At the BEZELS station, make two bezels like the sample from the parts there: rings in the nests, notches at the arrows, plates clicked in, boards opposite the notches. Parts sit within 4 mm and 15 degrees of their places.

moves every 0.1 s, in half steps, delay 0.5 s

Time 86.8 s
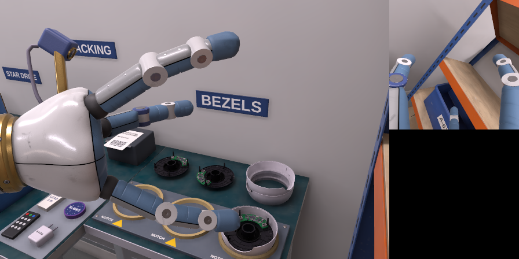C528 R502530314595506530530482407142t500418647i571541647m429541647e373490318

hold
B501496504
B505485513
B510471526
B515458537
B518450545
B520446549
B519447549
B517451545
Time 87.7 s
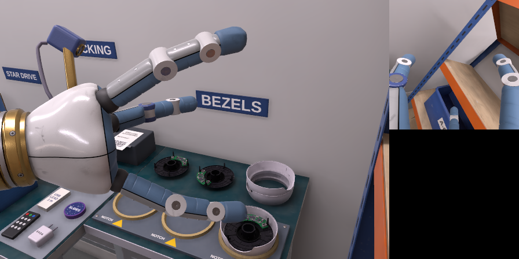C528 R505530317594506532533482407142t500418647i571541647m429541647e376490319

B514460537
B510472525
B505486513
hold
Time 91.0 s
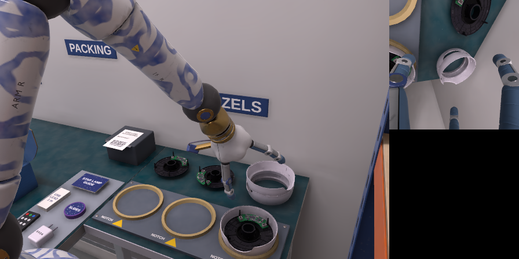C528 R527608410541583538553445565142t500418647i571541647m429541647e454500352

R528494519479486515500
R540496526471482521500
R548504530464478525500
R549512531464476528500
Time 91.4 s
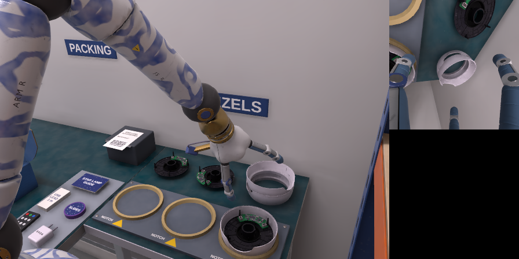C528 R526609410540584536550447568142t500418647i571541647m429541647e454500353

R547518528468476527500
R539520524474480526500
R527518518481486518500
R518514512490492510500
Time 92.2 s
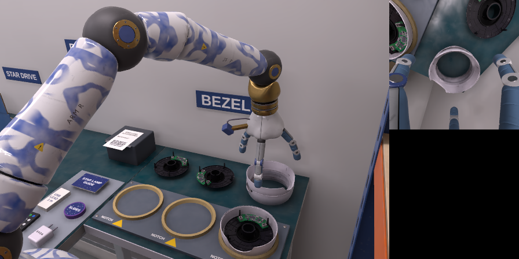C528 R541612419505600505538493592142t500418647i571541647m429541647e472526375

hold
R503504500t500503500i498499500m502499500
R504512499t500508500i493496500m507496500
R504522499t500508501i495497501m505497501
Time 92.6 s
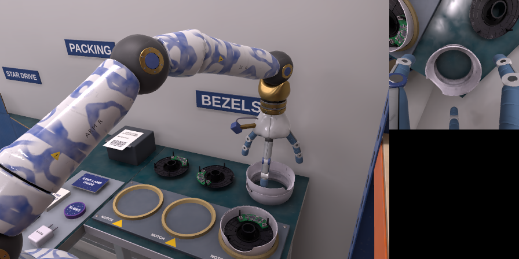C528 R543614420500600500534501594142t500418647i571541647m429541647e477534377

R504528499t500513503i482490504m518490504
R503530500t500499499i500500499m500500499
R500532500t500499498i500500498m500500498
R500526500t500498498i507504497m493504497
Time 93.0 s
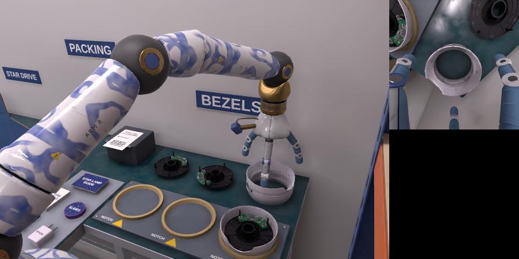C528 R543614420500600500534500594142t500419647i570541647m430541647e477534377

R501518502t500503500m496502499
R502508506t500521503i473484502m527484502
R503502508t500502500i498499500m502499500
R498500497t500508500i490494501m510494501
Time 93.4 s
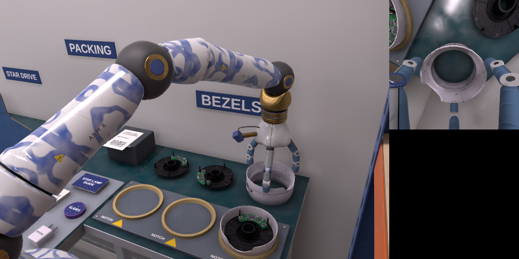C528 R544621420500600500534500594124t500428648i560535649m440535648e478537377

R494500485t500495498i504503498m496503498
R498498494t500499500i497498500m503498500
R504498512t500505501i490494501m510494501
R501500504t500510501i487493501m512493501
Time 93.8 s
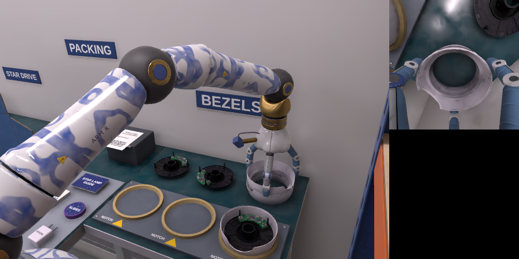C528 R544624421500600500534500594115t500435648i557532648m443533648e479539378

R496500488t500507500i492496500m508496500
R499500496t500505500i495497500m506497500
R504500512t500503500i496497500m504497500
R501500504t500502501i497497501m503498501
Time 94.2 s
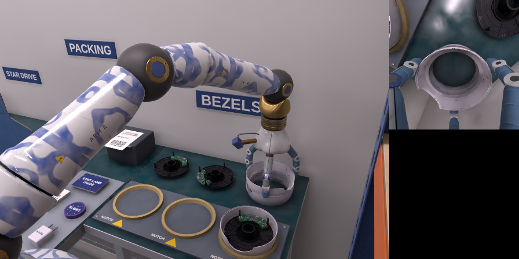C528 R544624420500600500534500594119t500432647i558533647m442533647e479538378

R495500486i498498501m502498501
R499498496t500501500
R505498514i498499500m502498500
R501500504m502499500
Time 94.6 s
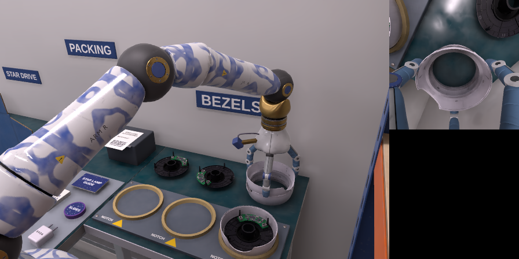C528 R544624420500600500534500594116t500433647i557533647m443533647e479538378

R495500486i499499500
R497498495t500501500m501499500
R504500512
R501500504
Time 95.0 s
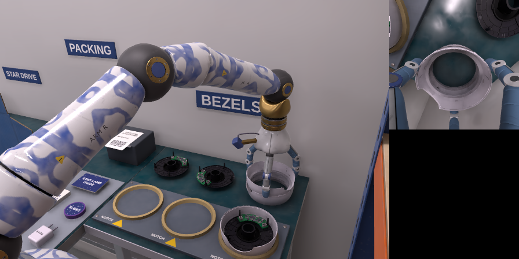C528 R544624420500600500534500594118t500433647i557533647m442533647e479538378

R496500488
R499498496
R504498512i499500500
R501500504
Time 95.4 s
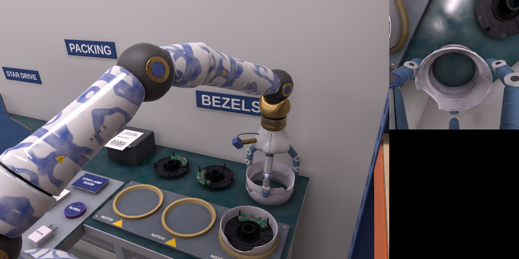C528 R544624420500600500534500594118t500432646i558533647m442533647e479538378

R495500486
R499498496i499499500
R505498514
R502502510
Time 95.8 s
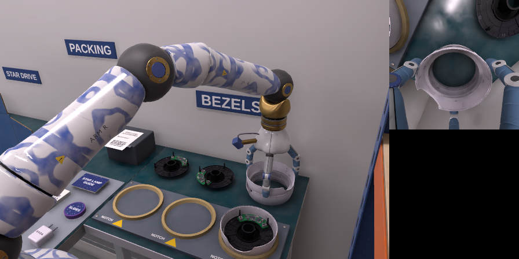C528 R544624420500600500534500594118t500432646i558533647m442533647e479538378

R497500495
R497498492m502500500
hold
hold
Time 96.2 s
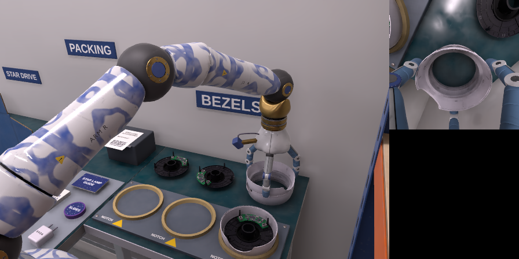C528 R544624420500600500534500594118t500432646i557533647m442533647e479538378

hold
R501498502i499500500
R501500504m501499500
R502500506
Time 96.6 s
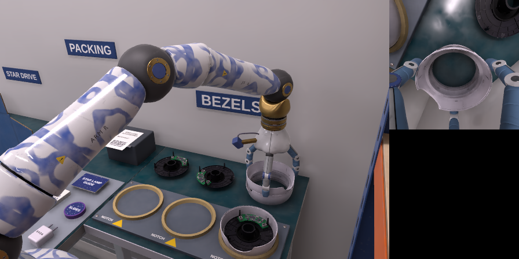C528 R544624420500600500534500594118t500432646i558533647m442534647e479538378

hold
R497498492
R493498483
R499498496
R505500514
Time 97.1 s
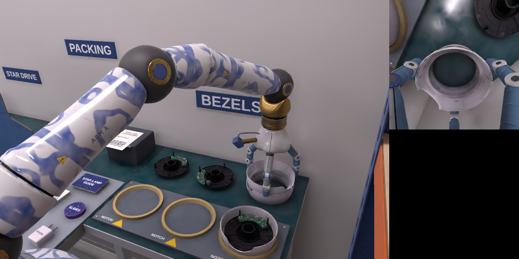C528 R544624421500600500534500594118t500432646i558533647m442534646e479539378

R501502504
R495500486
R496498488
R502498503
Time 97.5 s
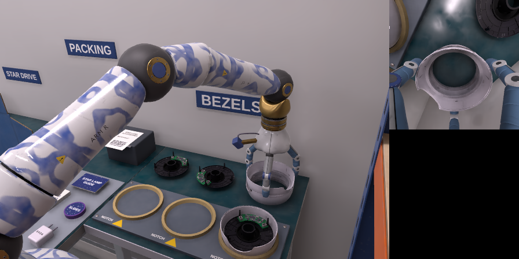C528 R544624420500600500534500594118t500432646i558533647m442534646e479537377

hold
R500498503
hold
hold
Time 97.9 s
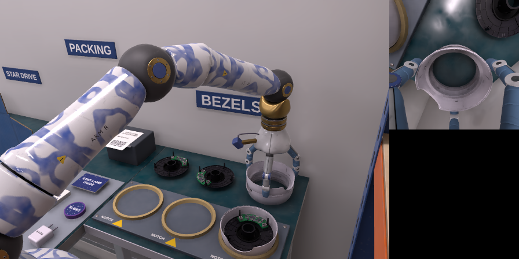C528 R544624419500600500534500594118t500432646i558533647m442534646e479538377

Rt500503501i496497501m504497501
R500500500t500513501i483490501m516490501
Rt500524501i470482499m530482500
Rt500532499i460477495m540477496
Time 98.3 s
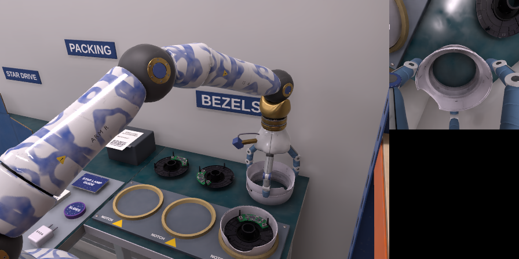C528 R544624420500600500534500594118t500432646i558533647m442534646e479538378

R500496500m540477495
R500488500
R500478500
R500472500
R500472500
R500484500
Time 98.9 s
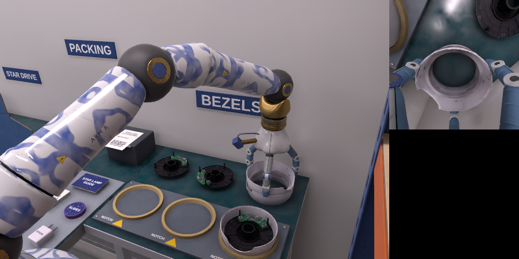C528 R544624420500600500534500594114t500435647i556532647m444533647e479538378

R500494500
hold
hold
R500504500
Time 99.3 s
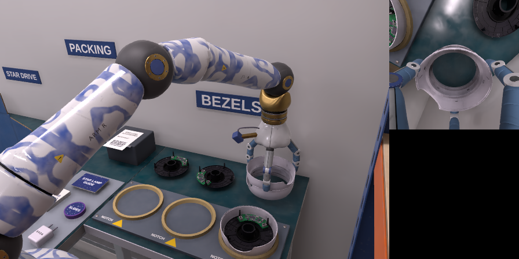C528 R544620420500600500534500594113t500435647i555532647m444533647e478536377

R500512500
R500520500
R499524498
R499520498
R500514500
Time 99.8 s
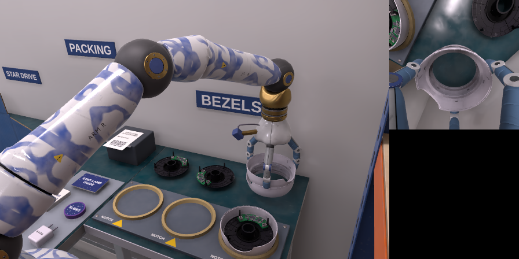C528 R544618420500600500534500594113t500435647i555532647m444533647e478536377

hold
hold
hold
R500500500t500523500i470483498m530482498
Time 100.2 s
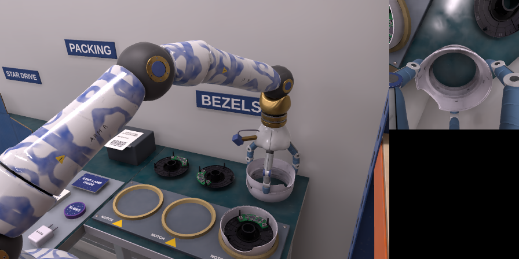C528 R544623420500600500534500594113t500435647i555532647m444533647e479537377

Rt500508501i490494501m510494501
Rt500499500i501500500m499500500
Rt500499500i501500500m499500500
Rt500498500i501500500m499501500
Rt500498500i501501500m499501500
Rt500497500i503501500m498501500
hold
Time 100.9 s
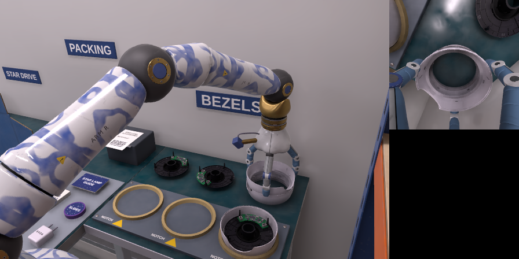C528 R544624420500600500534500594114t500435647i556533647m444533647e479538378

Ri501501500
Ri501501500
hold
R501500504i501500500
R502500506m499500500
R498500494
R494500485
R498500497
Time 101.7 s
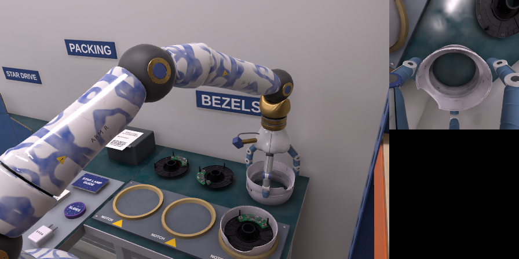C528 R544624420500600500534500594123t500430647i560535647m440535647e479538378

R504500512
R502500503
R496498488
R498498497
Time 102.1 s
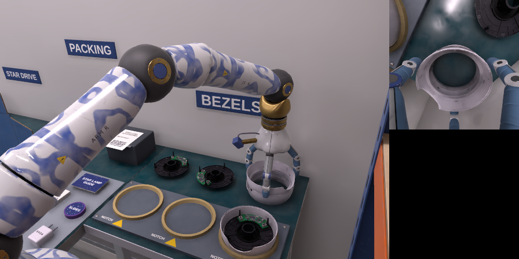C528 R544624420500600500534500594124t500430647i561535647m439535647e479538378

R505500514
R503502508
R498500494
hold
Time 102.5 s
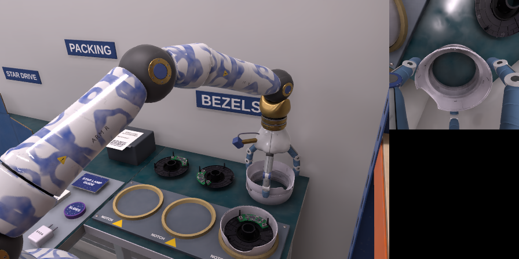C528 R544624420500600500534500594125t500430647i561535647m439535647e479538378

hold
hold
hold
Rt500503500i498499500m502498500
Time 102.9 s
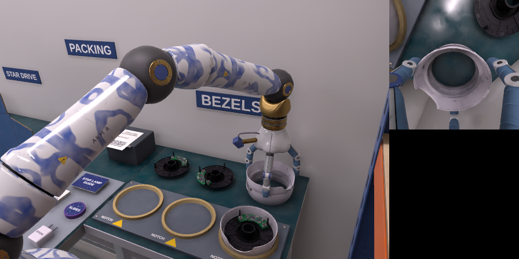C528 R544624421500600500534500594125t500430647i561535647m439535647e479539378

Rt500505500i496498500m504497500
Rt500505500m504497500
Ri496498500m505498500
Rt500501500i501500500m500501500
Rt500508501i486492501m515492501
Rt500520501i471483500m529483500
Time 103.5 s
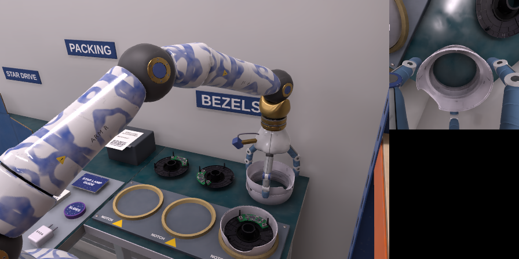C528 R544624420500600500534500594124t500430647i560535647m440535647e479538377

Rt500530499i459477495m541476495
R500498500
R500488500
R500476500
R500470500
R500474500
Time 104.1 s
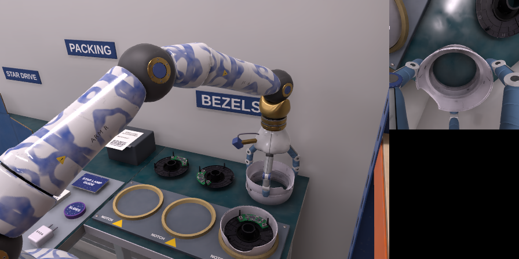C528 R544624420500600500534500594114t500435647i556532647m444532647e479538377

R499484498
hold
hold
hold
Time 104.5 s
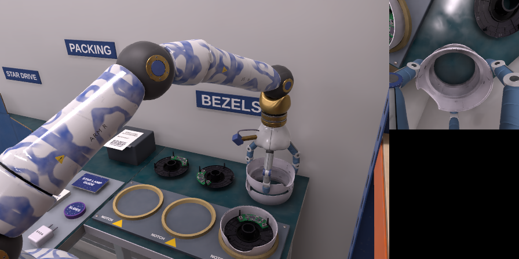C528 R544621420500600500534500594113t500436647i556532647m444532647e479537377

R496492498504502495500
R489484495509508491500
R473476490515516487500
R460474482521524481500
R444476473527532479500e416402464
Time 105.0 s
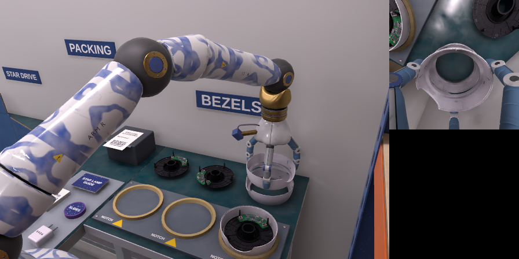C528 R544618420500600500534500594113t500436647i556532647m444532647e478535376

R433482467531540481500
R419490462532548487500
R407496458531554495500m539476495
R402502454525558507500
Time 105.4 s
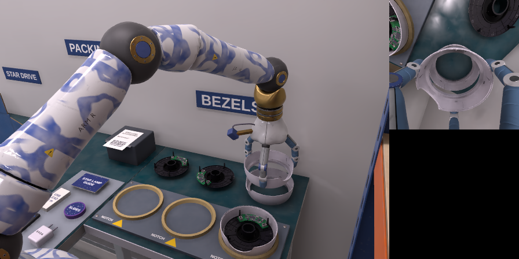C528 R541615419506600506540492591113t500436647i556532647m444532647e473526374

R401508453517560520500
R400516456503562532500
R406522461492560540500
R417532466478554542500
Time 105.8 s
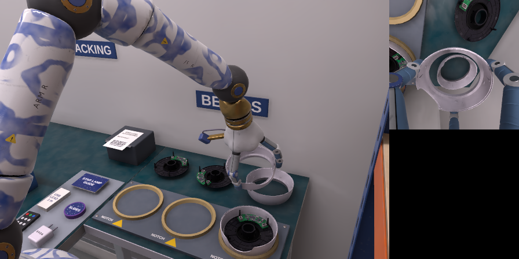C528 R528611413525594524561466571113t500436647i556532647m444532647e455506364

R430538471470546541500
R452536480473534531500
R472528488481520521500
R488516494489508512500
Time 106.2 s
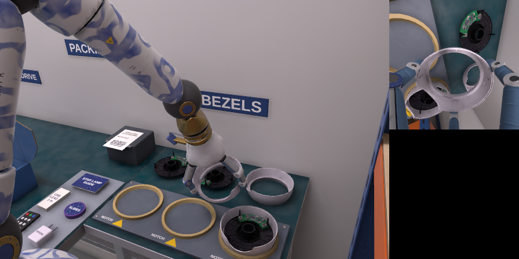C528 R506613404524594525589468532113t500436647i556532647m444532647e441498357

R496506498
hold
hold
R505502497
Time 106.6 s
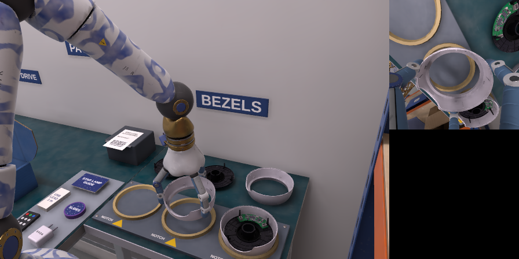C528 R490620397503600505600497502113t500436647i556532647m444532647e437502366

R508506497499500498500
R508512497
R506518498
R503522498
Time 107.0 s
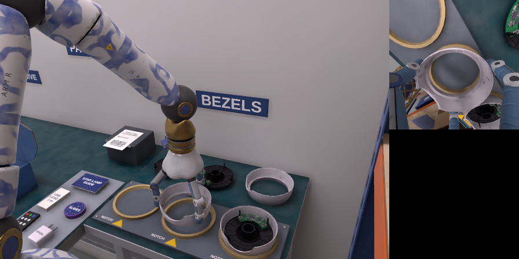C528 R488622396498600500600502498113t500436647i556532647m444532647e437504369

R502522499
R500518500
R500512500
hold
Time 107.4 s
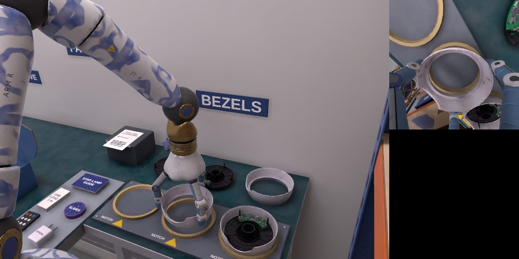C528 R490624396498600499600502498113t500436647i556532647m444532647e438505370

hold
R500500500500500500500
hold
hold
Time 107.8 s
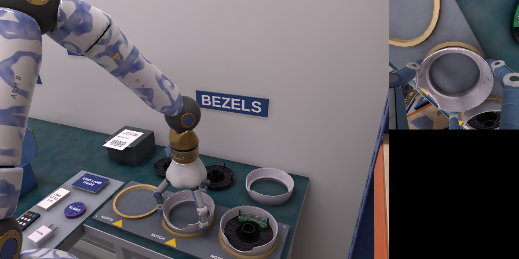C528 R490628396498600499600502498113t500436647i556532647m444532647e440508372

hold
Rt500525500i467480497m533479497
Rt500510501i486492501m514491501
Rt500499500i500500501m500500501
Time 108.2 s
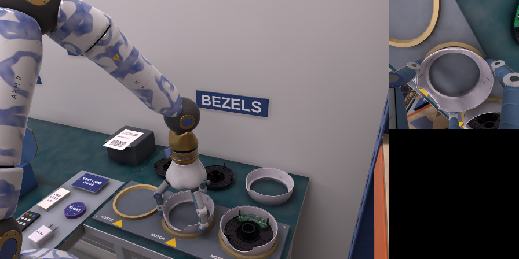C528 R490629396499600500600501498113t500436647i556532647m444532647e440507372

Rt500499500i501501500m499501500
Rt500499500i501501500m499501500
Rt500499500i501501500m499501500
Rt500496500i503502500m497502500
Rt500492500i506504500m494504500
Rt500494500i505503500m496503500
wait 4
R500494500
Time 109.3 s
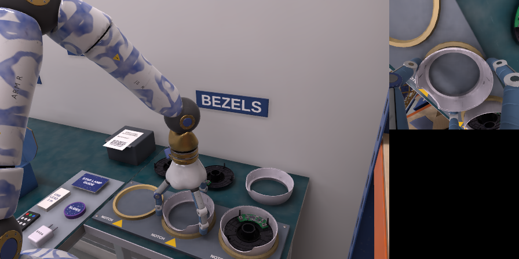C528 R490629396499600500600501498126t500429647i561536647m439535647e440507372

R500486500
R500474500
R500466500
R500468500
R500476500
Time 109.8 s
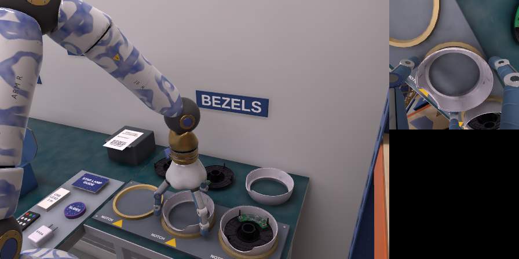C528 R490629396499600500600501498132t500426647i564537647m436537647e440507372

R500486500
hold
hold
R504492502505496494500t500502500i500499500m501499500
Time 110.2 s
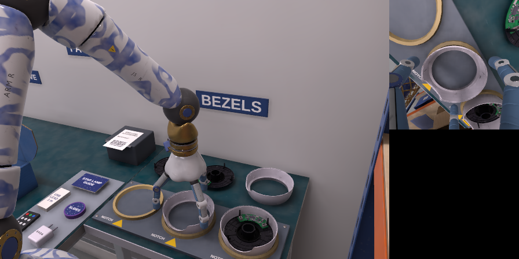C528 R490623396499600500600501498132t500426647i564537647m436537647e438505370

R507482507511490485500t500508500i495497500m506497500
R516474516519480475500t500512500i491494500m510494500
R525470524526470467500t500510500i491495500m510494500
R534474530527462462500t500507500i491495500m510494500
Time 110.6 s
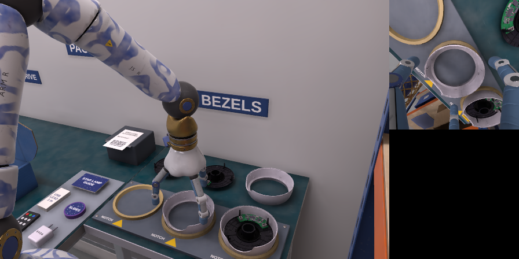C528 R490620396499600500600501498132t500426647i564537647m436537647e437504368

R539480534524458458500t500504500i491495500m510494500
R543486540518454460500t500504500i491495500m510494500
R548488544512452462500t500506500i491495500m510494500
R553490548503450466500t500508500i490494500m510494500
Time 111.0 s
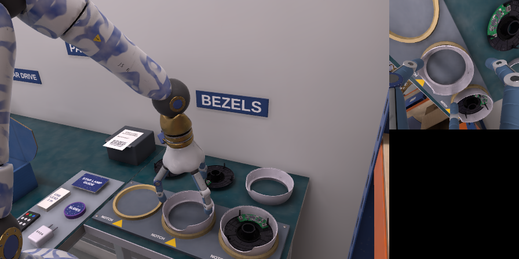C528 R493616399512599511599487509115t500435647i558533647m444533647e435500362

R560490553494446467500t500508500i490494500m510494500
R562492559484446470500t500508500i490494500m510494500
R562496559473448472500t500508500i489494500m511494500
R556502558463450475500t500511500i489494500m510494500
